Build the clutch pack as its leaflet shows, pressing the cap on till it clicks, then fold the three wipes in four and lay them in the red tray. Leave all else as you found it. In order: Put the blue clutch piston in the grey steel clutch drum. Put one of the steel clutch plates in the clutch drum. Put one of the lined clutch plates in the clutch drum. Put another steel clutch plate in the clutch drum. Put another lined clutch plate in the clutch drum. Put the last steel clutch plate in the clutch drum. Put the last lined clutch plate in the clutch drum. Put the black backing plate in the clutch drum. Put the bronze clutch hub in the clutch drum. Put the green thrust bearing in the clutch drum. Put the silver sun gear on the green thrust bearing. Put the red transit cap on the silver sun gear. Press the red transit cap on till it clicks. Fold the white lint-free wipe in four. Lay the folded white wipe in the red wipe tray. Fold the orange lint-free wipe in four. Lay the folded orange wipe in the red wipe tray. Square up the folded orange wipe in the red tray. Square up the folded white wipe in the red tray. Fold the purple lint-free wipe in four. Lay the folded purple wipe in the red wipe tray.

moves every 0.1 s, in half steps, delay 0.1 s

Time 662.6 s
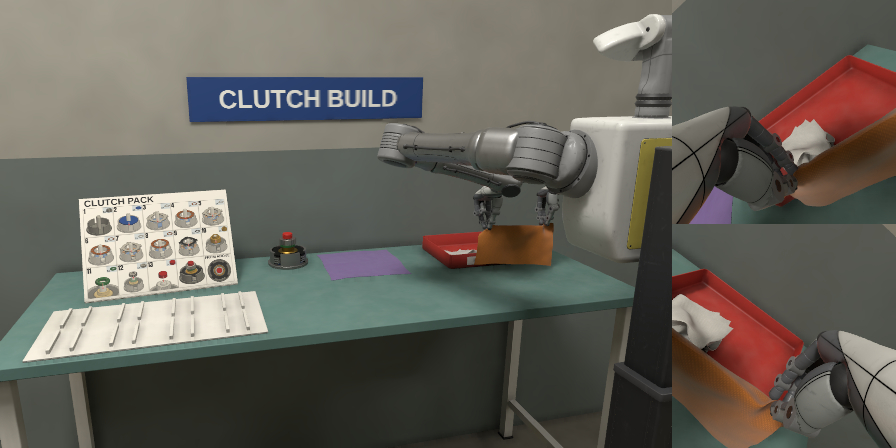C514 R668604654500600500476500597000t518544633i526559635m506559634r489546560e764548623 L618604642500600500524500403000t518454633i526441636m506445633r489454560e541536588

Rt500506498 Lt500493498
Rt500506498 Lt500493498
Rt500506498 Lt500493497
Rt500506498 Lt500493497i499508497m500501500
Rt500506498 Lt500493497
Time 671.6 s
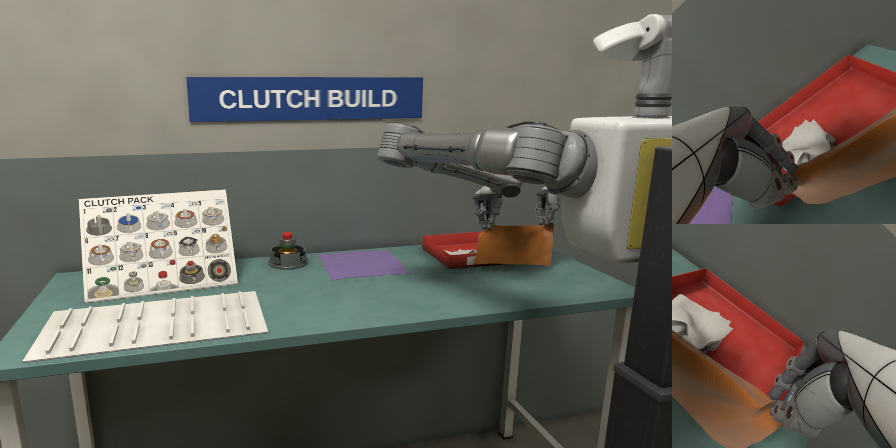C514 R668604654500600500476500597000t518544633i526559635m506559634r489546560e764548623 L618604642500600500524500403000t518454633i527441636m506446633r489454560e541536588

Rt500506498 Lt500492497
Rt500506498 Lt500492497
Rt500506498 Lt500492497
Rt500506498 Lt500492497
Rt500506498 Lt500492497
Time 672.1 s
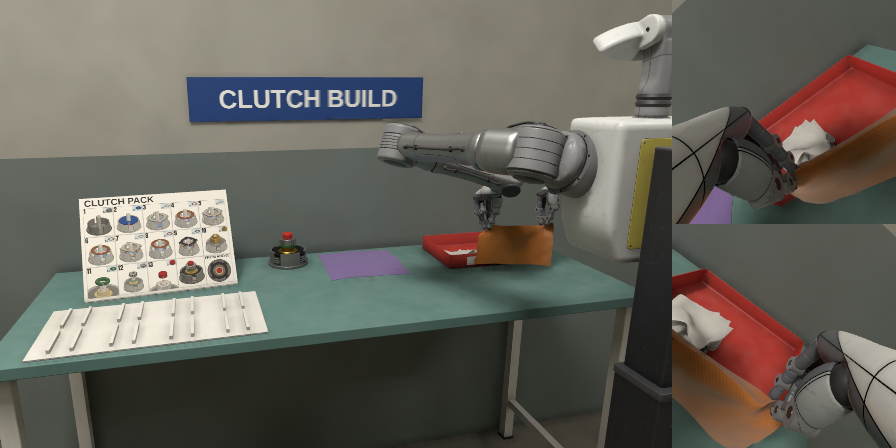C514 R668604654500600500476500597000t518544633i526559635m506559634r489546560e764548623 L618604642500600500524500403000t518453633i527441636m506446633r489454560e541536588

Rt500506498 Lt500492497
Rt500506498 Lt500492497
Rt500506498 Lt500492497
Rt500506498 Lt500492497
Rt500506498 Lt500492497
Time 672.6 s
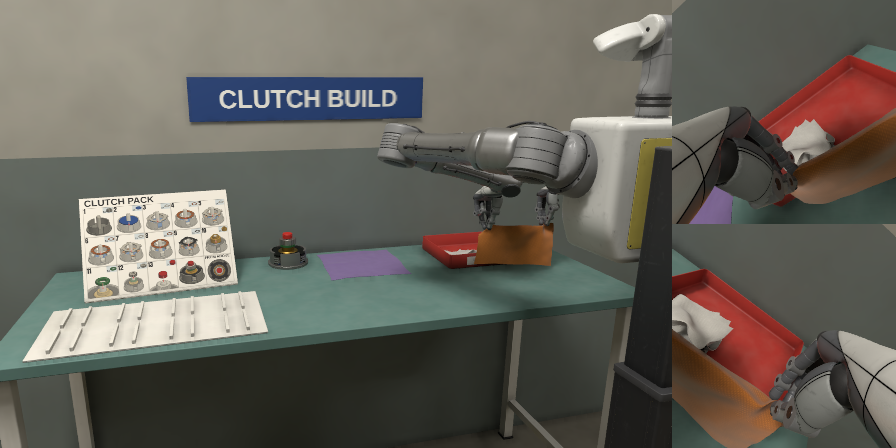C514 R668604654500600500476500597000t518544633i526559635m506559634r489546560e764548623 L618604642500600500524500403000t518454633i527441636m506446633r489454560e541536588

Rt500506498 Lt500492497
Rt500506498 Lt500492497
Rt500506498 Lt500492497
Rt500506498 Lt500492497
Rt500506498 Lt500492497
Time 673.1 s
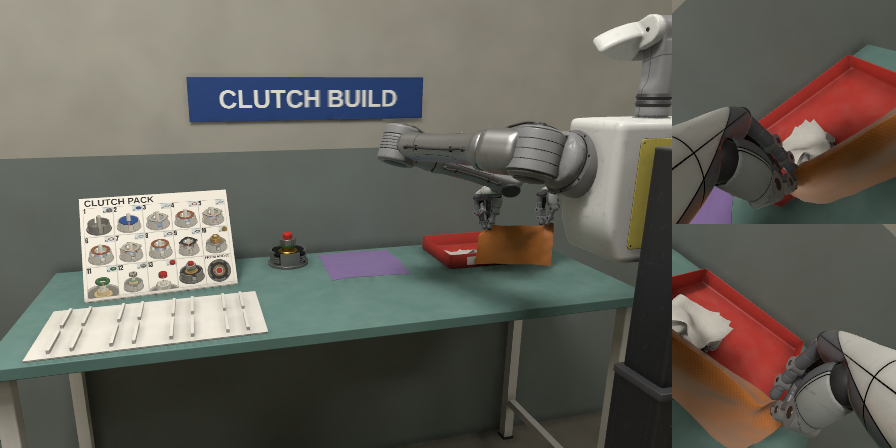C514 R668604654500600500476500597000t518544633i526559635m506559634r489546560e764548623 L618604642500600500524500403000t518454633i527441636m506446633r489454560e541536588

Rt500506498 Lt500492497
Rt500506498 Lt500492497
Rt500506498 Lt501492497
Rt500506498 Lt500492497
Rt500506498 Lt500492497
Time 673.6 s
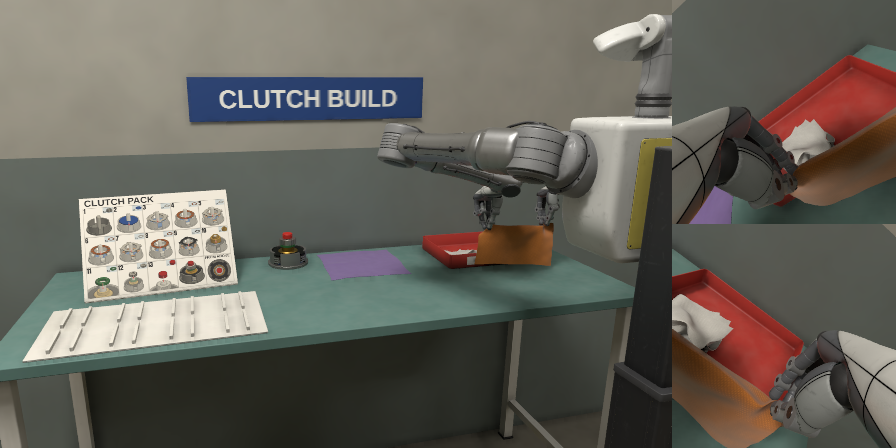C514 R668604654500600500476500597000t518544633i526559635m506559634r489546560e764548623 L618604642500600500524500403000t518454633i527441636m506446633r489454560e541536588

Rt500506498 Lt500492497
Rt500506498 Lt500492498
Rt500506498 Lt500492498
Rt500506498 Lt501492497
Rt500506498 Lt501492497
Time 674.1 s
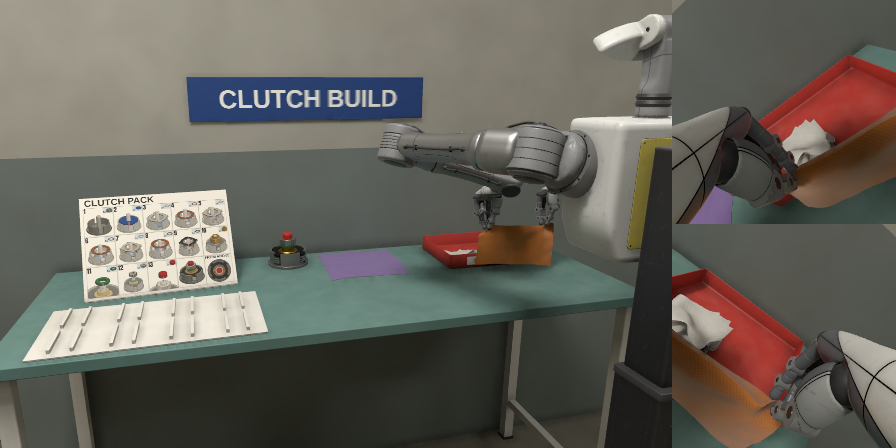C514 R668604654500600500476500597000t518544633i526559635m506559634r489546560e764548623 L618604642500600500524500403000t518454634i527441636m506446633r489454560e541536588

Rt500506498 Lt500492497
Rt500506498 Lt501492497
Rt500506498 Lt501492497
Rt500506498 Lt501492497
Rt500506498 Lt500492497
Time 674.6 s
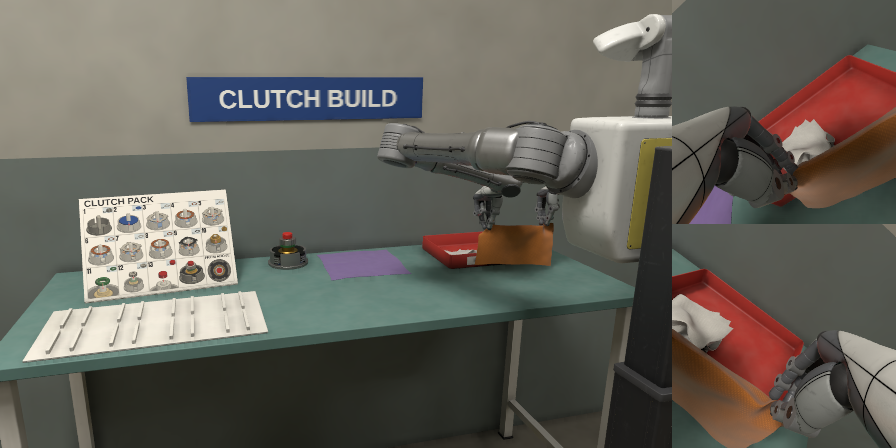C514 R668604654500600500476500597000t518544633i526559635m506559634r489546560e764548623 L618604642500600500524500403000t518454633i527441636m506446633r489454560e541536588

Rt500506498 Lt501492497
Rt500506498 Lt501492497
Rt500506498 Lt501492497
Rt500506498 Lt500492497
Rt500506498 Lt500492497
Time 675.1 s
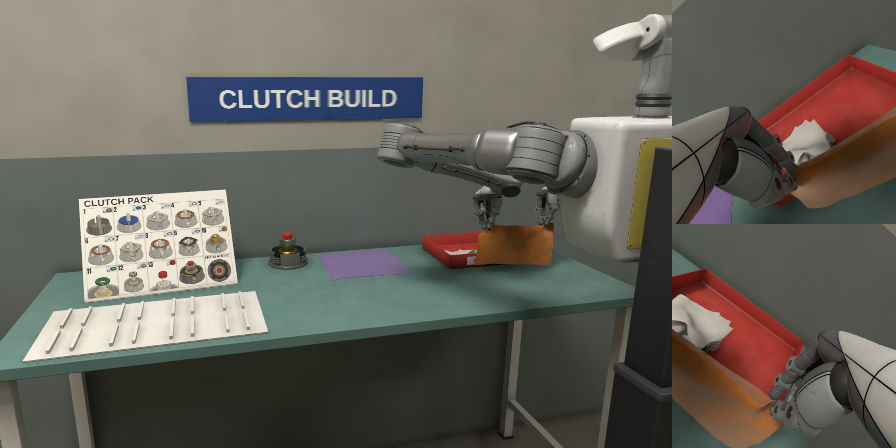C514 R668604654500600500476500597000t518544633i526559635m506559634r489546560e764548623 L618604642500600500524500403000t518454633i527441636m506446633r489454560e541536588

Rt500506498 Lt500492497
Rt500506498 Lt500492497
Rt500506498 Lt500492497
Rt500506498 Lt501492497
Rt500506498 Lt501492497
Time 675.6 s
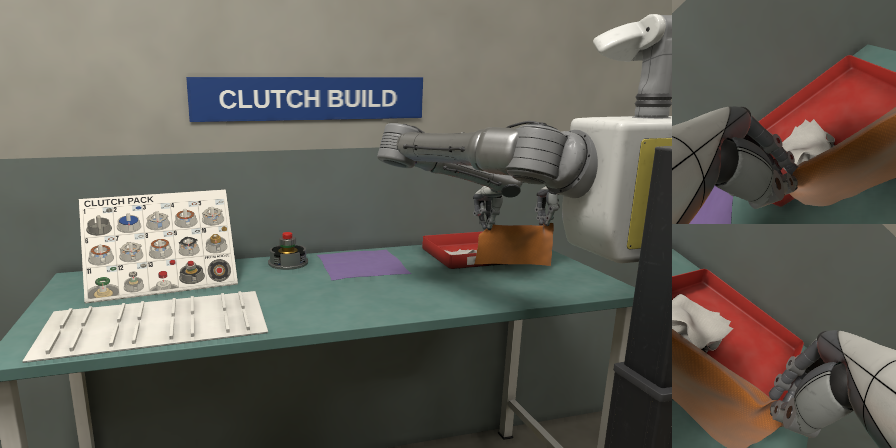C514 R668604654500600500476500597000t518544633i526559635m506559634r489546560e764548623 L618604642500600500524500403000t518454633i527441636m506446633r489454560e541536588

Rt500506498 Lt500492497
Rt500506498 Lt500492497
Rt500506498 Lt500492497
Rt500506498 Lt500492497
Rt500506498 Lt500492497
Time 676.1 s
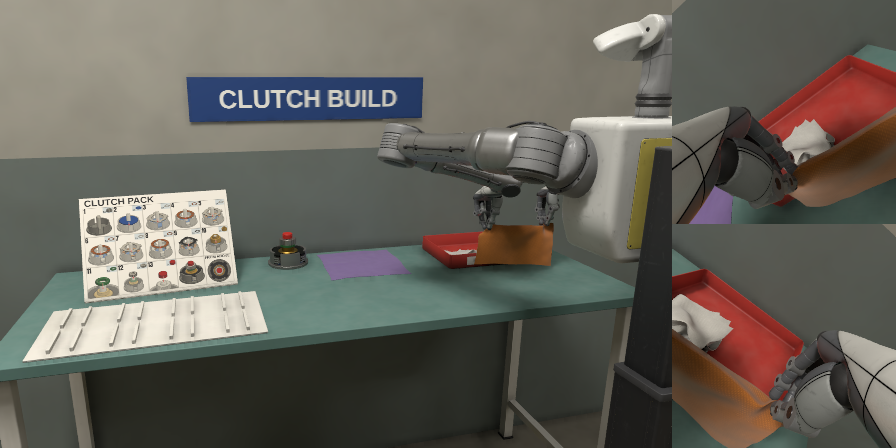C514 R668604654500600500476500597000t518544633i526559635m506559634r489546560e764548623 L618604642500600500524500403000t518454633i527441636m506446633r489454560e541536588

Rt500506498 Lt500492497
Rt500506498 Lt500492497
Rt500506498 Lt500492497
Rt500506498 Lt500492497
Rt500506498 Lt500492497
